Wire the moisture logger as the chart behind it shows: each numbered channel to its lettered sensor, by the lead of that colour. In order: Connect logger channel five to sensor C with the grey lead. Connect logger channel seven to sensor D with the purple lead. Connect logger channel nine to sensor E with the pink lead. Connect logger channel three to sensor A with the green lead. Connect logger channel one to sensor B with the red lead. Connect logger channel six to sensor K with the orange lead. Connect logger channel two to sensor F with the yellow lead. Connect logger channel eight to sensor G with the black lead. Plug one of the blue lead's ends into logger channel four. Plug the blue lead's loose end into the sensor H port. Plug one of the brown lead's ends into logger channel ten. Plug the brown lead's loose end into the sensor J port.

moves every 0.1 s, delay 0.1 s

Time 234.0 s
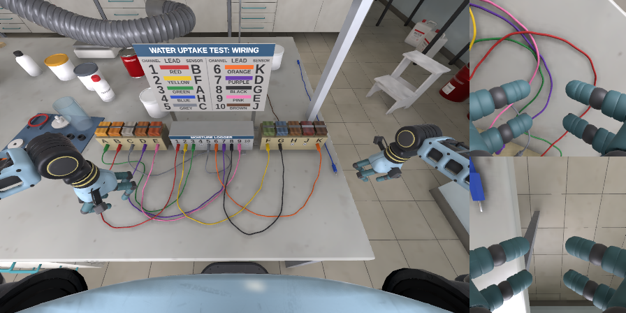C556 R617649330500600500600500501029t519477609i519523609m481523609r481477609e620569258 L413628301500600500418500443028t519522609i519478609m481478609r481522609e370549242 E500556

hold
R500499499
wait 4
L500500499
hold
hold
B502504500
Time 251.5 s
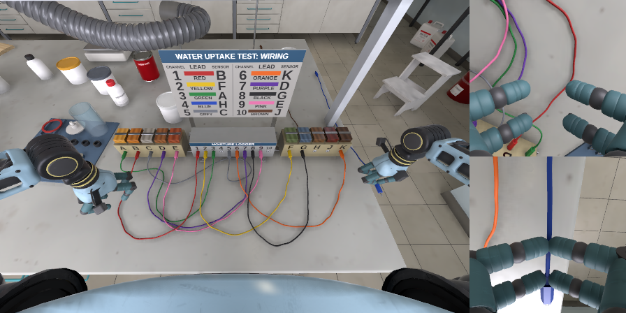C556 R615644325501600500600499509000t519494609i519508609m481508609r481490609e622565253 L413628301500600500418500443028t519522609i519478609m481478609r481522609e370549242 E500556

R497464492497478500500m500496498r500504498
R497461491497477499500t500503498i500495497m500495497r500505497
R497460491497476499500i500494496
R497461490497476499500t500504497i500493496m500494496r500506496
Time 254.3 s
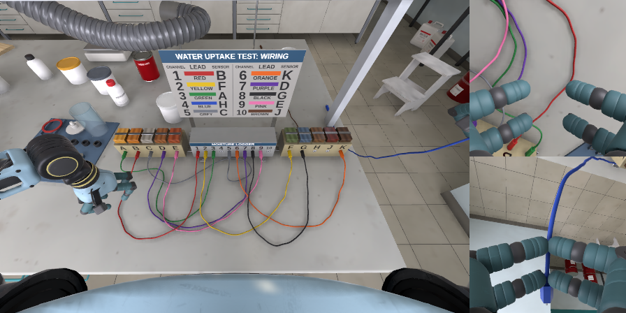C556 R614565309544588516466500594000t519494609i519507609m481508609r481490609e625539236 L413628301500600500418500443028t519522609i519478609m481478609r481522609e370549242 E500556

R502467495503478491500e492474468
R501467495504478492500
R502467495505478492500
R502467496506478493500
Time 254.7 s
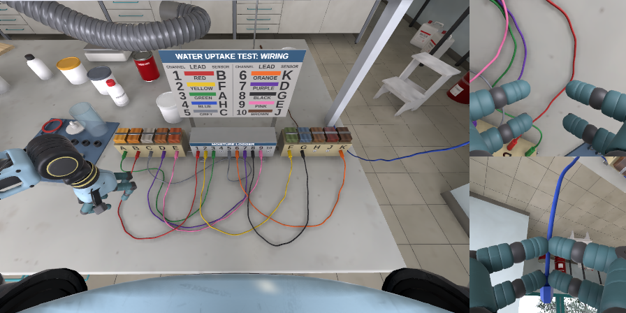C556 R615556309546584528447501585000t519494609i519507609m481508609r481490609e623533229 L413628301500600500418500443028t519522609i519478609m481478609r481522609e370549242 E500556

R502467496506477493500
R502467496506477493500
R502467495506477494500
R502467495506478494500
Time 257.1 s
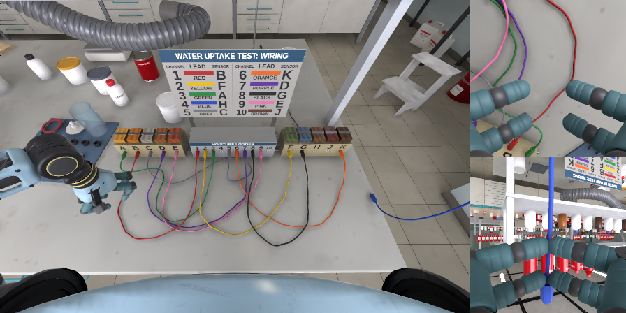C556 R613491299459543580411500454000t519494609i519507609m481508609r481491609e624539231 L413628301500600500418500443028t519522609i519478609m481478609r481522609e370549242 E500556

R488476477506482503500e496484493
R485478476506482503500e497488497
R482481474505483503500
R480483472504483503500
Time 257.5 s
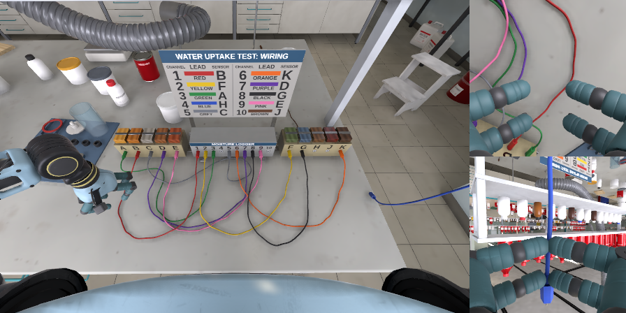C555 R609483292442537573422501437000t519494609i519507609m481508609r481491609e623534229 L413628301500600500418500443028t519522609i519478609m481478609r481522609e370549243 E500556

R479486472503484503500
R479488472502485503500
R482491476502488502500
R486494482501491502500
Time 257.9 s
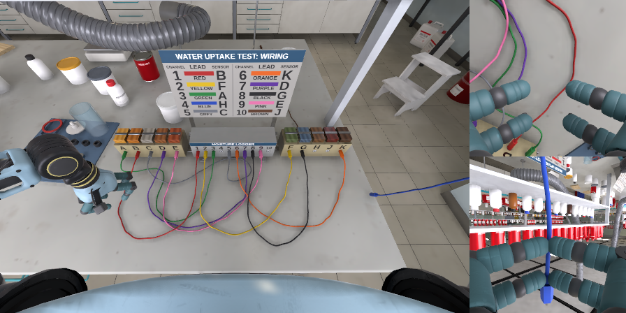C555 R602479282428532562435501424000t519494609i519507609m481508609r481491609e623532229 L413628301500600500418500443028t519522609i519478609m481478609r481522609e370549242 E500556

R491497489
hold
Rm500496497
R499499498500499500500
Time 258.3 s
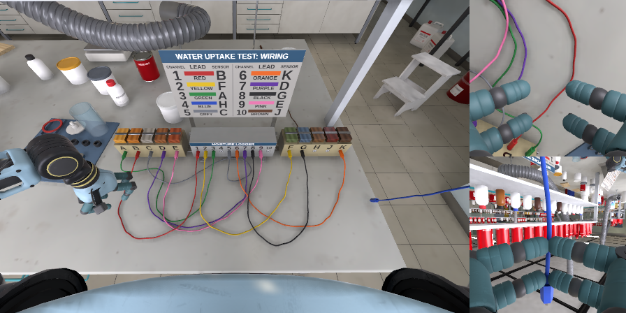C555 R600478279425531559438500421000t519494609i519507609m481508609r481491609e623532229 L413628301500600500418500443028t519522609i519478609m481478609r481522609e370549242 E500556

hold
hold
hold
R499500499
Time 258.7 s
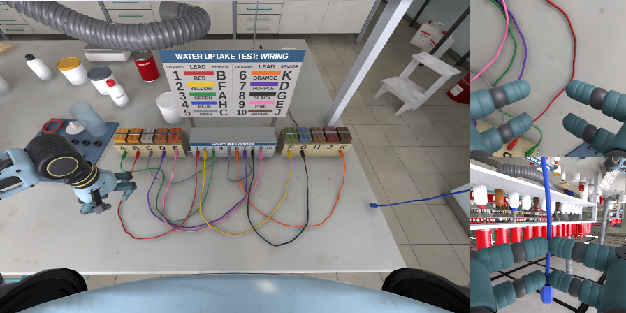C555 R599478279425531558439500421000t519494609i519507609m481508609r481491609e623532229 L413628301500600500418500443028t519522609i519478609m481478609r481522609e370549242 E500556

hold
hold
hold
hold
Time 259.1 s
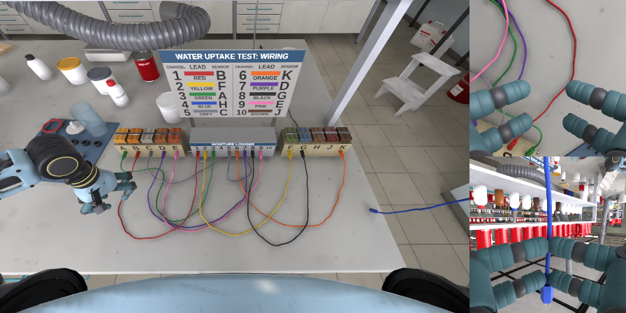C555 R599478279425531558439500421000t519494609i519507609m481508609r481491609e623532229 L413628301500600500418500443028t519522609i519478609m481478609r481522609e370549242 E500556

hold
hold
hold
hold
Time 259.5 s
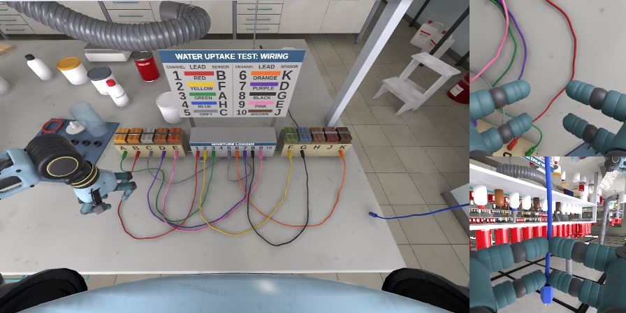C555 R599478279425531558439500421000t519494609i519507609m481508609r481491609e623532229 L413628301500600500418500443028t519522609i519478609m481478609r481522609e370549242 E500556

hold
hold
hold
hold
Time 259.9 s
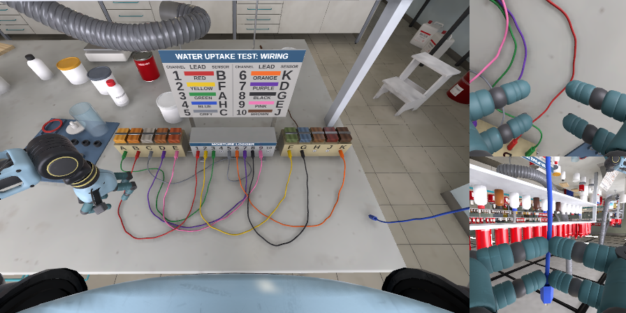C555 R599478279425531558439500421000t519494609i519507609m481508609r481491609e623532229 L413628301500600500418500443028t519522609i519478609m481478609r481522609e370549242 E500556

hold
R493501498
R485502498501499501500
R474504498502498502500
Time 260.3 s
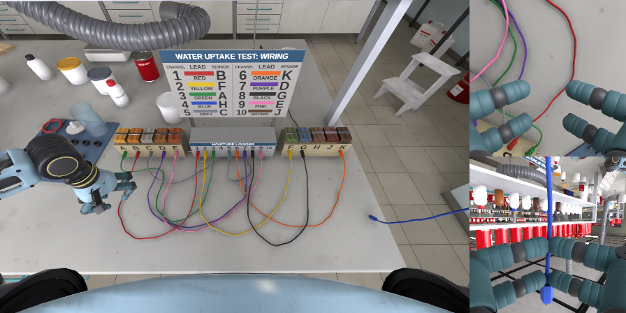C555 R598478279425531558439500421000t519494609i519507609m481508609r481491609e623532229 L413628301500600500418500443028t519522609i519478609m481478609r481522609e370549242 E500556

R466507499502497503500
R458510499502496503500
R452513499502496503500
R448516499502496503500
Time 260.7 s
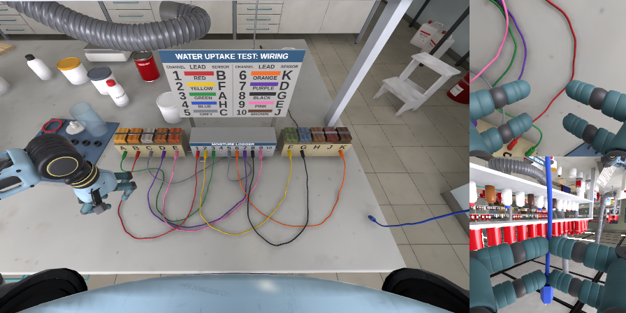C555 R588480279422528557441500419000t519494609i519507609m481508609r481491609e625539235 L413628301500600500418500443028t519522609i519478609m481478609r481522609e370549242 E500556

R446519500502496502500
R446522503
R448525507
R452528514499499499500
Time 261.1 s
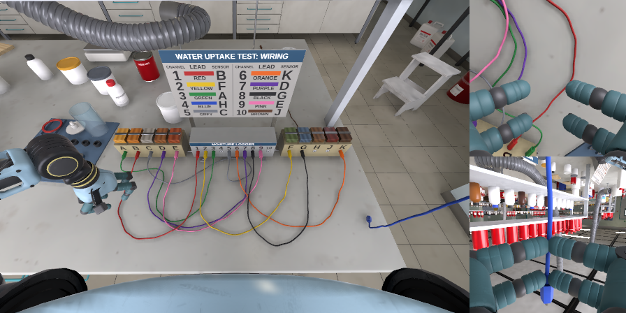C556 R569487280420525555444500417000t519494609i519507609m481508609r481491609e625549252 L413628301500600500418500443028t519522609i519478609m481478609r481522609e370549242 E500556

R456530521499499498500
R460532529498500497500
R462534535497500496500
R464536539497500496500
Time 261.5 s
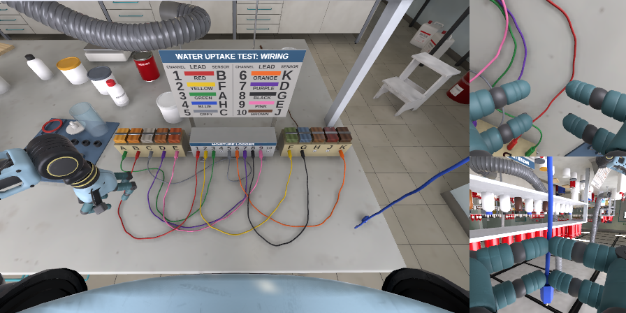C555 R557496287421528554444501417000t519494609i519507609m481508609r481491609e623553258 L414628301500600500418500443028t519522609i519478609m481478609r481522609e370549242 E500556

R466537540496500495500
R466540539496501494500
R467543538496501493500
R466546534495503492500e502500497
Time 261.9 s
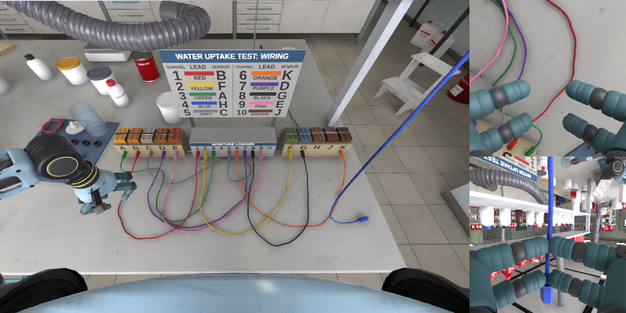C556 R545508300423534553444500417000t519494609i519507609m481508609r481491609e622557261 L413628301500600500418500443028t519522609i519478609m481478609r481522609e370549242 E500556

R467550531494504491500
R468553528492506489500
R470555526491508488500
R472555524489511487500
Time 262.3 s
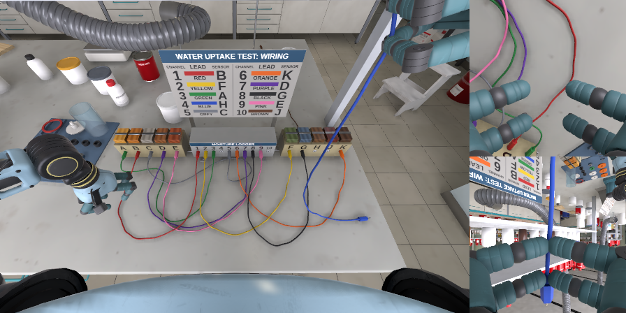C556 R535524311429546553440500420000t519494609i519507609m481508609r481491609e622556262 L413628301500600500418500443028t519522609i519478609m481478609r481522609e370549242 E500556

R473555523488513486500
R475555520487514486500
R475555517487515486500
R475555514486515486500
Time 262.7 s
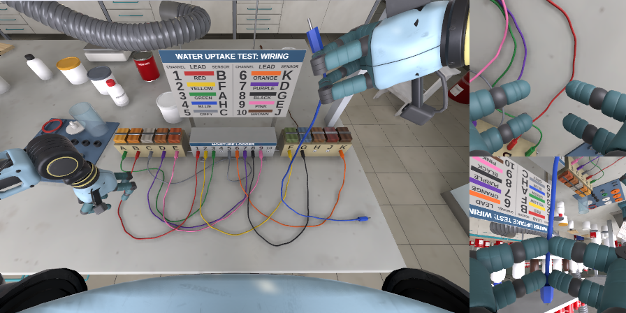C556 R526542318444562554430499428000t519494609i519507609m481508609r481491609e617554272 L414628301500600500418500443028t519522609i519478609m481478609r481522609e371549242 E500556

R475556511486515487500
R473558508486515488500
R472560506486515489500
R470561504487514490500
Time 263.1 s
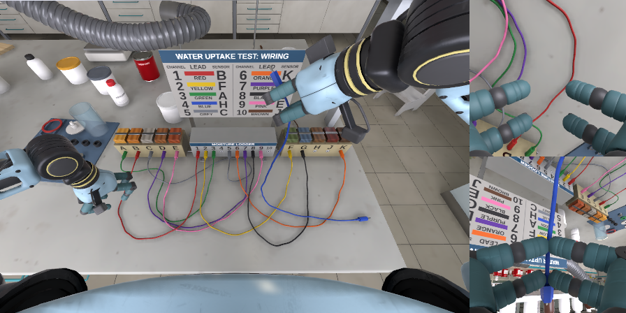C556 R518561322462577551420499440000t519494609i519507609m481508609r481491609e607555286 L414628301500600500418500443028t519522609i519478609m481478609r481522609e371549242 E500556

R470561503487514491500
R470562502488514492500
R470562501488514493500
R470563501488513494500
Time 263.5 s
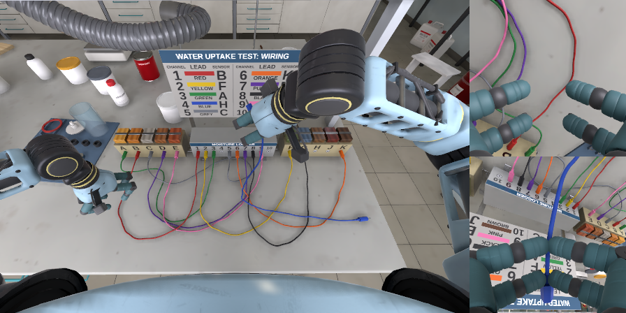C556 R509580323477587543412500453000t519494609i519507609m481508609r481491609e594560296 L414628301500600500418500443028t519522609i519478609m481478609r481522609e371549242 E500556

R471563500488513494500
R472563501488514495500
R473564501487515495500
R474563501487516496500
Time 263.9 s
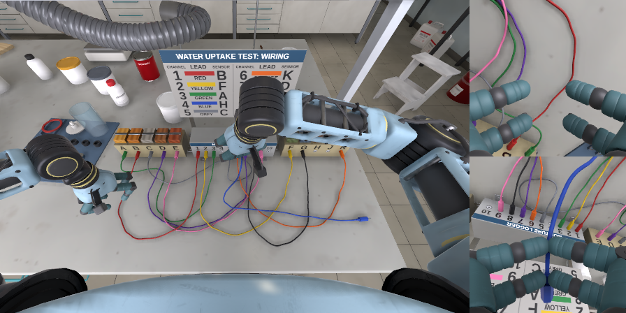C556 R498603324490594532405501468000t519494609i519507609m481508609r481491609e578569302 L414628301500600500418500443028t519522609i519478609m481478609r481522609e371549242 E500556

R474561502487516497500
R476558502487517498500
R477555502487517498500
R480554503488516499500
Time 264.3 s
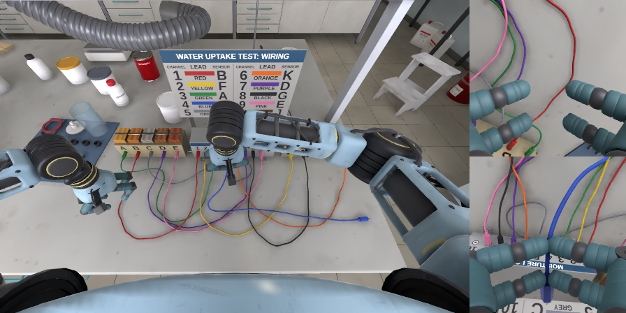C556 R491619324497598520401501484000t519494609i519507609m481508609r481491609e569575302 L414628301500600500418500443028t519522609i519478609m481478609r481522609e371549242 E500556

R483554505490514499500
R489553508493510500500
R494551512496506500500
R499546517
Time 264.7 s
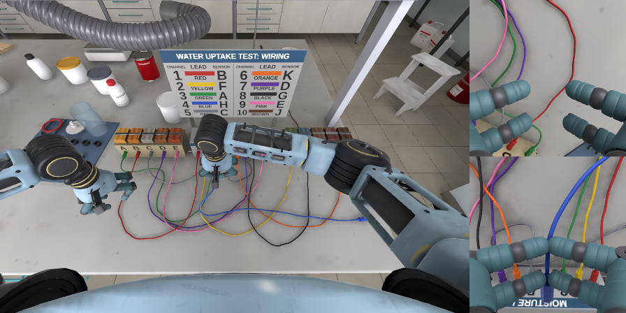C556 R485636326501600509400501498000t519494609i519507609m481508609r481491609e559581300 L414628301500600500418500443028t519522609i519478609m481478609r481522609e371549242 E500556

R501542522
R502536524
R503532524
R503525520
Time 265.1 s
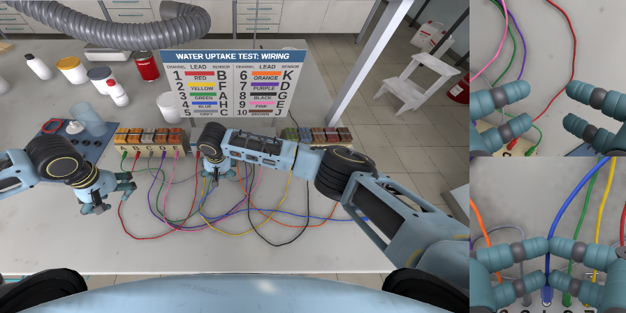C556 R484650334501600508400501499000t519494609i519507609m481508609r481491609e553585298 L414628301500600500418500443028t519522609i519478609m481478609r481522609e371549242 E500556

R504519515
R503512508
R503506504
hold
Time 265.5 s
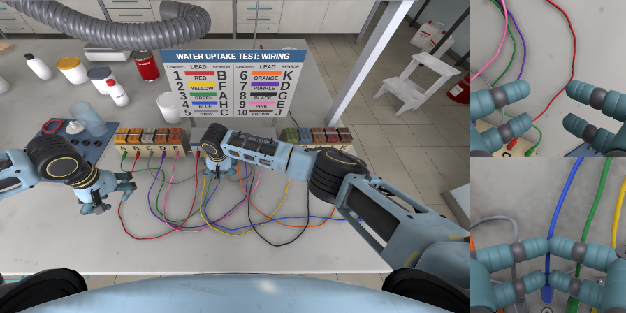C556 R485655338501600508400501499000t519494609i519507609m481508609r481491609e551586297 L414628301500600500418500443028t519522609i519478609m481478609r481522609e371549242 E500556

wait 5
R502499499
hold
hold
hold
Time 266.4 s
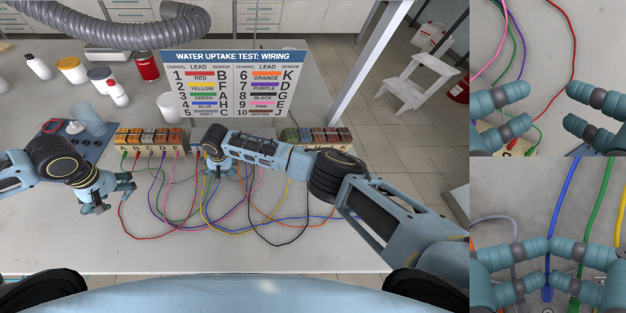C556 R485656338501600509400501499000t519494609i519507609m481508609r481491609e551586297 L414628301500600500418500443028t519522609i519478609m481478609r481522609e371549242 E500556

R501499500
R501498502500499501500
R501497504
R502497506500498501500
R502497507
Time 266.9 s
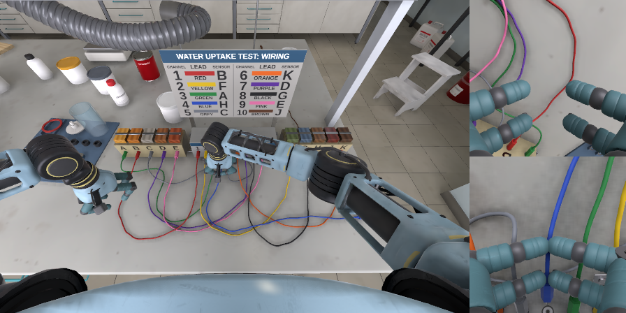C556 R485655339500600509400500499000t519494609i519507609m481508609r481491609e551586297 L414628301500600500418500443028t519522609i519478609m481478609r481522609e371549242 E500556

R502498507500498500500
R501498507
R501498506
R501499506
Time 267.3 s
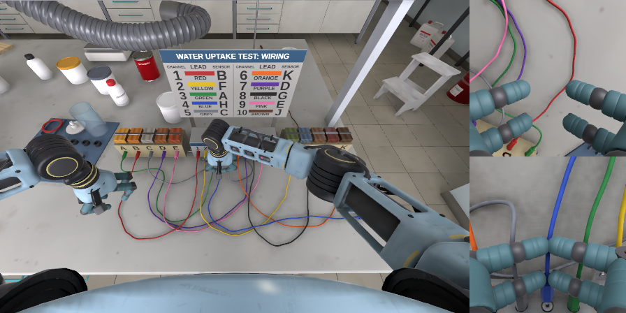C556 R485655342500600508400500497000t519494609i519507609m481508609r481491609e550585297 L414628301500600500418500443028t519522609i519478609m481478609r481522609e371549242 E500556

R501499506
R501499507500500501500
R501499508
R502499509
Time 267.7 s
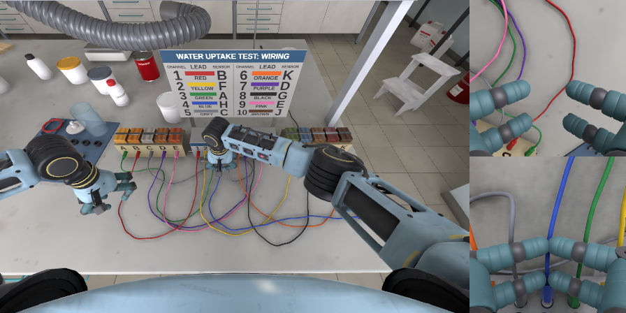C555 R485655344500600508400500497000t519494609i519507609m481508609r481491609e548584298 L414628301500600500418500443028t519522609i519478609m481478609r481522609e371549242 E500556

R502500509
R502499510
R502499511
R502500511i500495497r500504497
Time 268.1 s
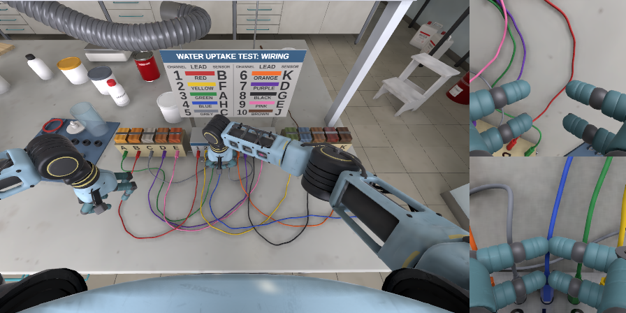C555 R485654347499600508400499497000t519494609i519507609m481508609r481491609e547584299 L414628301500600500418500443028t519522609i519478609m481478609r481522609e371549243 E500556

Rm500495497r500505497
Rt500504497i500494496m500494496r500506496
Ri500493495
Rm500493495r500507495
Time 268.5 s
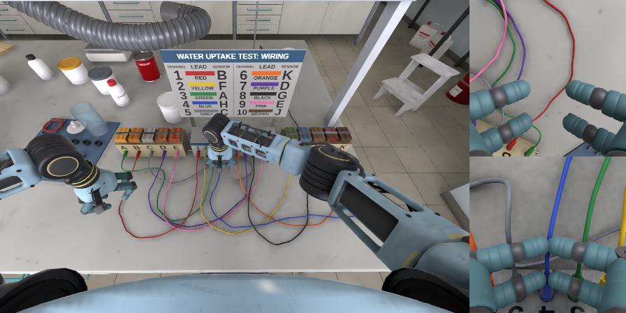C555 R485655348499600509400499496000t519494609i519507609m481508609r481491609e546583299 L414628301500600500418500443028t519522609i519478609m481478609r481522609e371550243 E500556

Rt500505496i500492494
Rm500492494r500508494
R502499503
R502499499499500500500
Rt500502497i500496496m500496496r500505496
Rt500496500i500503499m500502499r500499499
R502499499499500500500t500491500i500507500m500507500r500495500
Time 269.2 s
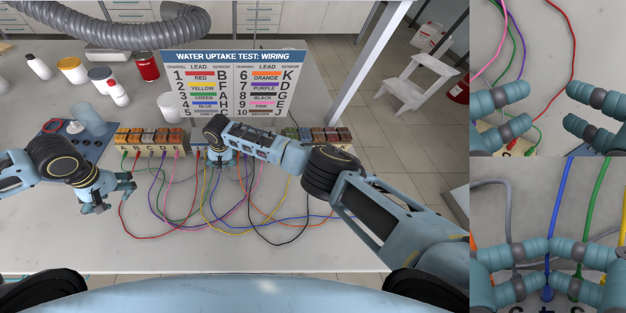C555 R485654347499600508400499497000t519494609i519507609m481508609r481491609e547583298 L414628301500600500418500443028t519522609i519478609m481478609r481522609e371549242 E500556

Rt500491501i500508501m500508501r500494501
Ri500507501m500507501r500494501
Ri500503500
R501499499i500501500m500501500
